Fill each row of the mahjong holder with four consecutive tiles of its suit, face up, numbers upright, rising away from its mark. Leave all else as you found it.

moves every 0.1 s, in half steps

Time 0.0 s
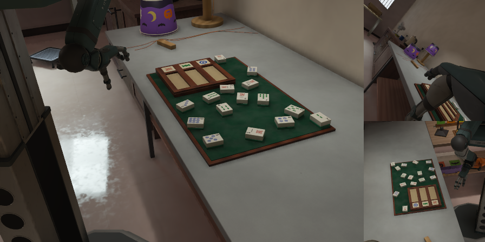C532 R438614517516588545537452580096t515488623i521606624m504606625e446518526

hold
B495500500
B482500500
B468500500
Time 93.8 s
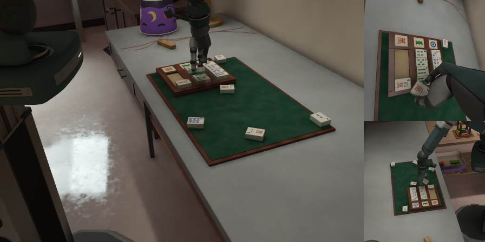C532 R501614516485584448533554578018t515525624i515569625m507545563e452489486

R422508554485412514500t501510498
R433514543490426512500
R455516528494450508500
R477516513496474504500t501508498i502491498
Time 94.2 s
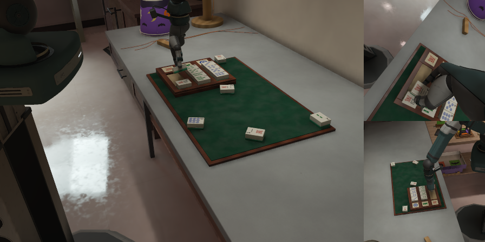C532 R488616525510579440485561578018t515525624i515569625m507545563e447491495

R493510504499490501500t500507499i501492499
R500506500t500503499i501495499m500500501
R500502500m500500502
Rm500499503
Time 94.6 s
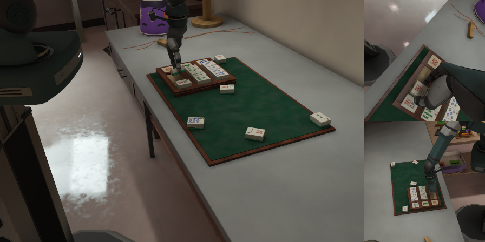C532 R487618526512579440481561577019t515523624i515569625m507545564e447492496

Rt500505499i500496499
hold
R500502500
R501512499
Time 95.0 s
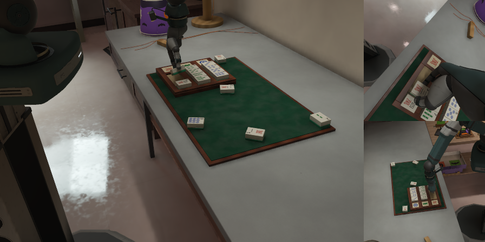C532 R487618526512579440481561577018t515524624i515569625m507544566e447492496

R500522497501502499500
R500524497
R499520499
R497514500
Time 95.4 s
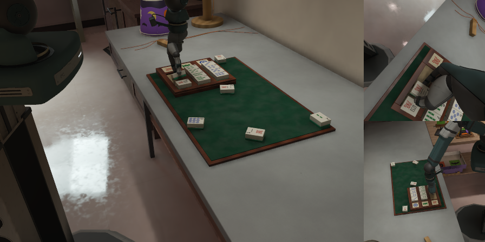C532 R487622525512579440482561577018t515524624i515569625m507544566e449494497

R497508500499498501500
R501506501490500512500
R507508505479500522500
R508508503485500516500
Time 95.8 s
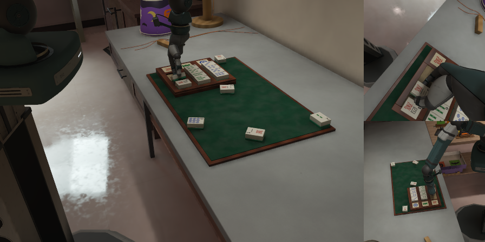C532 R487624525507576436478564574018t515524624i515570625m507544566e452500500

R504506502
Rt501506499i501495499m500500501
R499502499500500500500t501508499m500501500
Rt501509499i501493499m500501499
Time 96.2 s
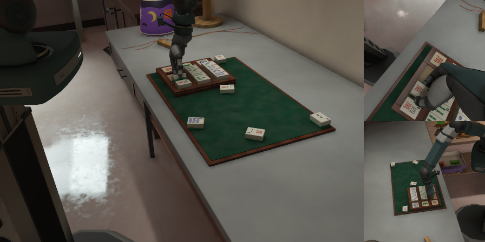C532 R487625526504574432475566571018t515523624i515568625m507544566e453502501

Rt501510499i501493499m500501498
Rt501508499i501494499
Rt500502499i500498499m500499500
R500500500t500499500i500501500m500499501
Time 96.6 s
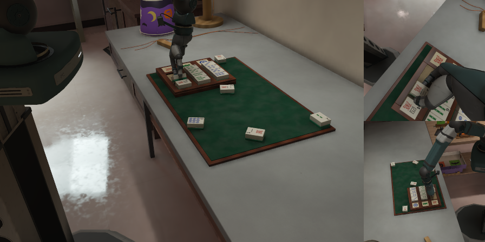C532 R487625526504574432475566571019t515523624i516568625m507545565e453502501

Rt500497500i500504500
R500496500m500500501
R500484500500502500500
R503470497501506499500
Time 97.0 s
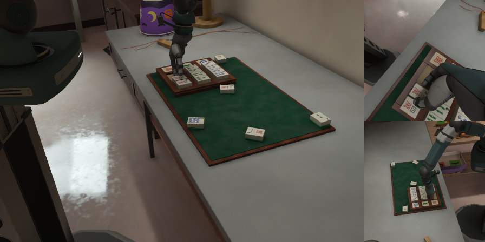C532 R487623526503574432475566571023t515520624i516571625m507544566e452501500

R512456492505516493500t500499500i500502500m500500503
R525450488508532488500t501495500i500506500m500500506
R540458482512554481500t501493500i500508500m500500506
R552474474518572475500t500494500m500500505
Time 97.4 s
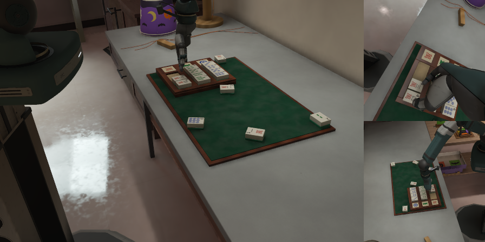C532 R492614524495577437499563577029t515516624i515577625m507544571e451493494

R559486470524580473500
R561494468527584473500
R559498467529584476500
R559498467532582476500
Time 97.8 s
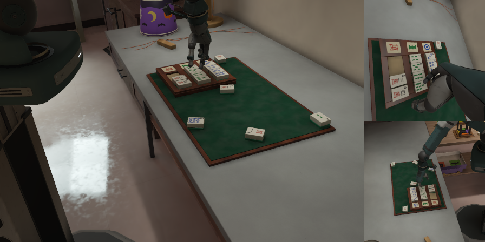C532 R504613518478590461557544569034t515513624i515580625m507544574e452488484

R558498465535580476500
R558498463539578477500
R555508462542574478500
R554518464545570478500
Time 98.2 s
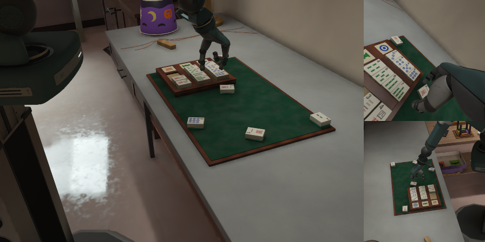C532 R515613513481598496591519538034t515513624i515580625m507544574e453486477

R548534466542562480500
R541548470537550484500
R528546480526532490500
R512536489513516493500
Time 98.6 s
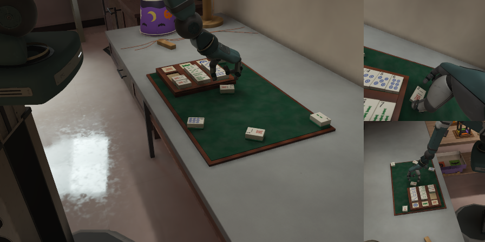C532 R525620508498596529600502500034t515513624i515580625m507544574e461493475

R503520494506506497500
R502508496
hold
hold
